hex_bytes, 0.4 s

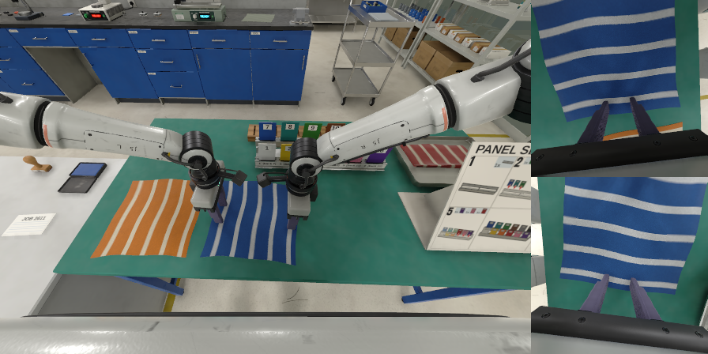R 79 521 252, 0 100 0, 9 0 100, 46. L -138 520 272, 0 100 0, -9 0 -100, 46. Base. Head 0 52. Camera 537, 0 79 62, 100 0 0

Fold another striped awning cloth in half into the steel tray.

7FD805829800800800AB780280284F800800800AB9800800800800800
